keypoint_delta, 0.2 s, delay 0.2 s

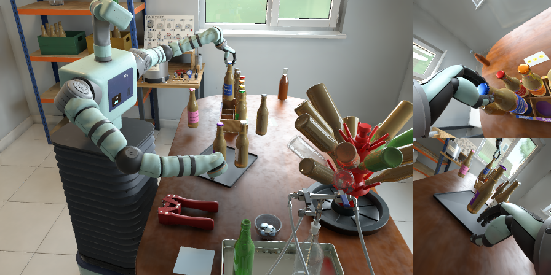R 31 802 1126, -11 95 29, 35 -24 90, 30, tips 12 18 104, 20 61 105, 5 61 106. L 131 592 1906, 0 100 0, -88 0 -48, 21, tips 15 -21 105, 20 -54 106, 6 -54 105. Base. Camera 899, 0 49 87, 100 0 0

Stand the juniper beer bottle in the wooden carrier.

R500500500498501496501499504t500501500i500499500m500499500 L499520499513500508487500494t502477492i498514495m500510496 B500500500
